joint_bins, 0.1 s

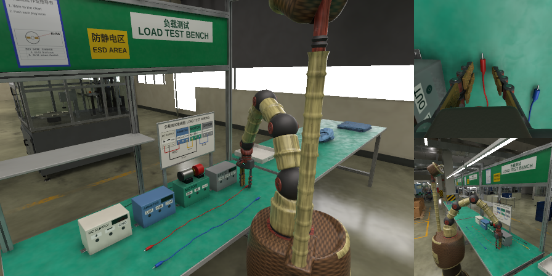R joints 55 31 28 84 0 37 52, 386 -503 30, 0 0 -100, -96 28 0, 41. Torso joints 213. Base. Camera -75 889 785, 45 -85 -29, -89 -46 -3

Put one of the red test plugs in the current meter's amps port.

128 130 128 127 128 127 128 51 128 128 128 128
